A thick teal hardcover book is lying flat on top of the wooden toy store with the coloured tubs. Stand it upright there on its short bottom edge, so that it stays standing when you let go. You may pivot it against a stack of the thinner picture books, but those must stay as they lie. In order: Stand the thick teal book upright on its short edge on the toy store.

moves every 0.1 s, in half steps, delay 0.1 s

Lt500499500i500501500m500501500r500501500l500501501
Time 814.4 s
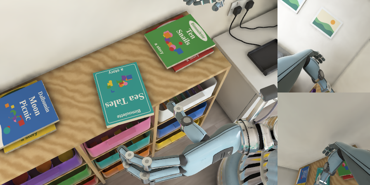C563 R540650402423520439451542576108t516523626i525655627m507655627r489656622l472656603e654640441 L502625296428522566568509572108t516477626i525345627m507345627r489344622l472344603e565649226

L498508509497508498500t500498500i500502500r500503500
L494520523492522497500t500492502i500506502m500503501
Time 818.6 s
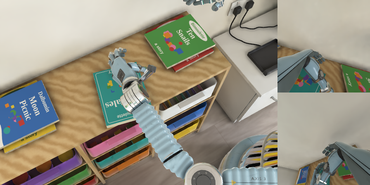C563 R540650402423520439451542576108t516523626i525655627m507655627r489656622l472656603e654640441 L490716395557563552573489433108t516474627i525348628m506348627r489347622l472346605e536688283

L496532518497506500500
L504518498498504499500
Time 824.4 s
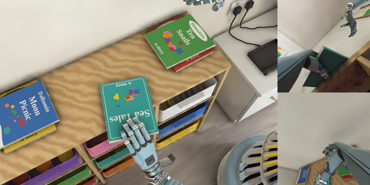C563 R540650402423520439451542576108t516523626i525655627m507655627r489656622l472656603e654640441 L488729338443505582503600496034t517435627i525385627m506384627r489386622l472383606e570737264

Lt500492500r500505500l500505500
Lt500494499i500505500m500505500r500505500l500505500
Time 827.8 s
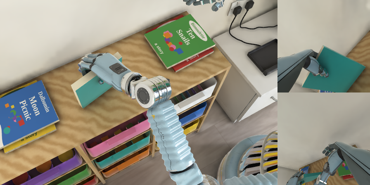C563 R540650402423520439451542576108t516523626i525655627m507655627r489656622l472656603e654640441 L464686361460592492561520423016t517425627i525392627m507392627r489392622l472392606e536683272

L495494509481496492500
L499494504493498499500
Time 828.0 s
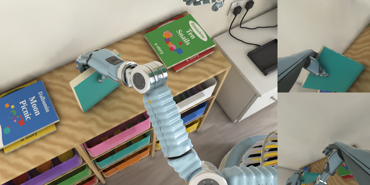C563 R540650402423520439451542576108t516523626i525655627m507655627r489656622l472656603e654640441 L463686362466592481564508423016t517425627i525392627m507392627r489392622l472393606e535677280

R501498498
hold
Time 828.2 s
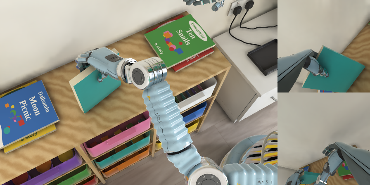C563 R540650402423520439451542576108t516523626i525655627m507655627r489656622l472656603e654640441 L463686362466592479564507424016t517425627i525392627m507392627r489392622l472393606e535675282

L503496500
hold
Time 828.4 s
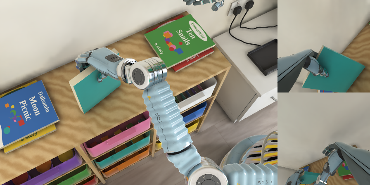C563 R540650402423520439451542576108t516523626i525655627m507655627r489656622l472656603e654640441 L463686362466592480564507424016t517425627i525392627m507392627r489392622l472393606e535675282

hold
L504494498
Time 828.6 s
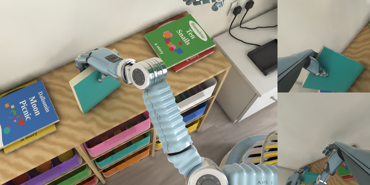C563 R540650402423520439451542576108t516523626i525655627m507655627r489656622l472656603e654641441 L463686362465592480564507424016t517425627i525392627m507392627r489392622l472393606e535675282

hold
L503494500
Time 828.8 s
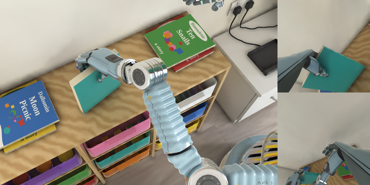C563 R540650402423520439451542576108t516523626i525655627m507655627r489656622l472656603e653641441 L463686362465592480564507424016t517425627i525392627m507392627r489392622l472393606e535675282

hold
hold
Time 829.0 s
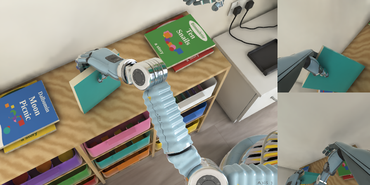C563 R540650402423520439451542576108t516523626i525655627m507655627r489656622l472656603e653641441 L463686362465592480564507424016t517425627i525392627m507392627r489392622l472393606e535675281

L496500505498500496500
L491506508495500493500
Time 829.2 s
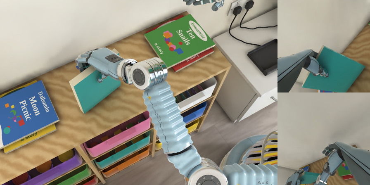C563 R540650402423520439451542576108t516523626i525655627m507655627r489656622l472656603e653641441 L463686362466592480564507424016t517425627i525392627m507392627r489392622l472393606e535675282

L491510511493500492500
L493508509494500495500t500486495i498511498m500504500r500503499l501500500
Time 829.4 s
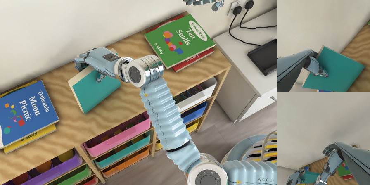C563 R540650402423520439451542576108t516523626i525655627m507655627r489656622l472656603e653641441 L461687363469592477564503424016t517425627i525392627m507392627r489392622l472393606e535674284

L496504505497500498500
L500502500
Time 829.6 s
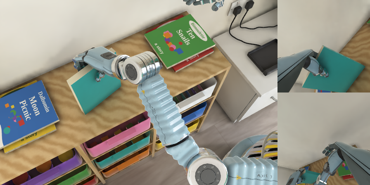C563 R540650402423520439451542576108t516523626i525655627m507655627r489656622l472656603e653641441 L461688364471592476564500424016t517425627i524392627m507392627r489392622l473392606e535673287

L501504498t501486491i499512497m500505499r500503500l500501500
hold
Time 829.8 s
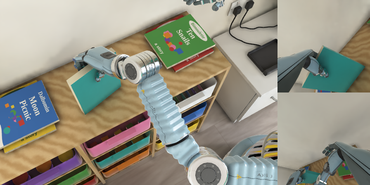C563 R540650402423520439451542576108t516523626i525655627m507655627r489656622l472656603e654641441 L461688364471592476564500424016t517425627i524392627m507392627r489393622l473392606e535673288

hold
hold
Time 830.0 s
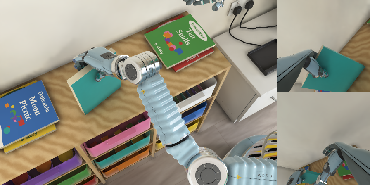C563 R540650402423520439451542576108t516523626i525655627m507655627r489656622l472656603e654641441 L461689364471592476565500424016t517425626i524393626m507393627r489393622l473393606e535673288

L501502498t501489496i500508499m500503500
Lt500496499i500503500m500501500r500501500
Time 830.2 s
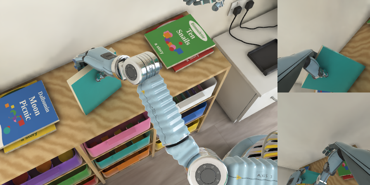C563 R540650402423520439451542576108t516523626i525655627m507655627r489656622l472656603e654641441 L461689364470592476564501424016t517426625i524393626m507393627r489393622l473393606e535673287

Lt500501500i500499500m500499500r500499500l500499500
Lt500502501i499496500m500496500r500496500l500496500
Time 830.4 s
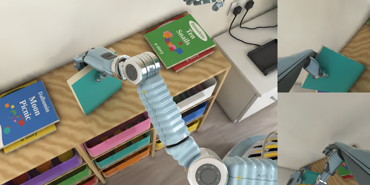C563 R540650402423520439451542576108t516523626i525655627m507655627r489656622l472656603e654641441 L461689364470592476564501424018t516427626i525393627m507393627r489393622l473393606e535674287

Lt500503501i500495500m500494500r500494500l500494500
Lt500520501i500482500m500483500r500485500l500484500
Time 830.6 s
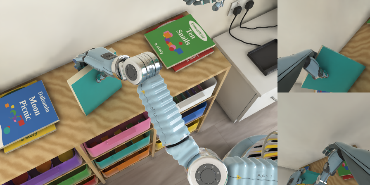C563 R540650402423520439451542576108t516523626i525655627m507655627r489656622l472656603e654641441 L461689364471592476565500424021t516428626i524390627m507390627r489391622l473391606e535674287

L500498500t500523501i500479501m500482501r500480500l500481500
Lt500515501i500485500m500485500r500484500
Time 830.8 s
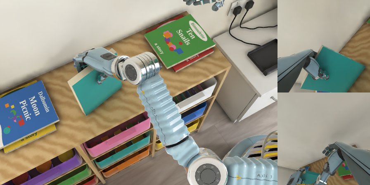C563 R540650402423520439451542576108t516523626i525655627m507655627r489656622l472656603e653641441 L461689364471592476565500424040t516438628i524381627m507381627r489383623l473381607e535674287

Lt500508499l500492499
Li501500500l499495500
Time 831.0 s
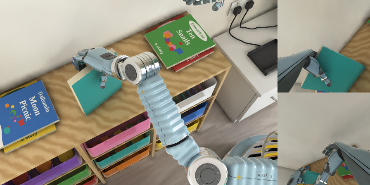C563 R540650402423520439451542576108t516523626i525655627m507655627r489656622l472656603e653641441 L461689364471592476565500424062t516450629i524370627m507372627r489371622l473371606e535673288

hold
hold
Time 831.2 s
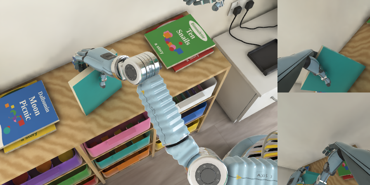C563 R540650402423520439451542576108t516523626i525655627m507655627r489656622l472656603e653641441 L461689364471592476565500424064t516451628i525371627m507370627r489370622l473368606e535673288

L501496498
hold
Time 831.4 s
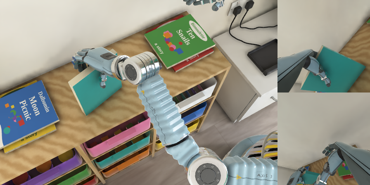C563 R540650402423520439451542576108t516523626i525655627m507655627r489656622l472656603e654641441 L461689364471592476565500424064t516451628i525371627m507370627r489370622l472367606e535673288

L501496498
hold
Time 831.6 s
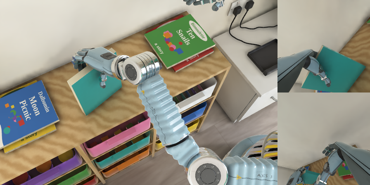C563 R540650402423520439451542576108t516523626i525655627m507655627r489656622l472656603e653641441 L461689364471592476565500424064t516451628i525371627m507370627r489370622l472367606e535673287

L501498498
hold
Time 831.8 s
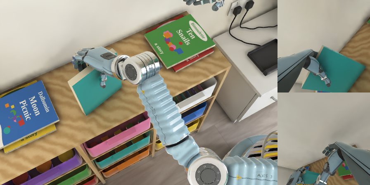C563 R540650402423520439451542576108t516523626i525655627m507655627r489656622l472656603e653641441 L461688364471592476565500424064t516451628i525371627m507370627r489370622l472367606e535673287

hold
hold
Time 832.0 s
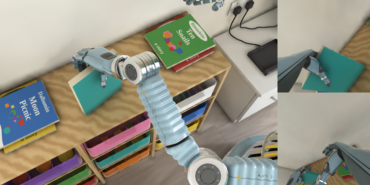C563 R540650402423520439451542576108t516523626i525655627m507655627r489656622l472656603e654641441 L461688364471592476565500424064t516451628i525371627m507370627r489370622l472367606e535673287

L503498500
L504494501
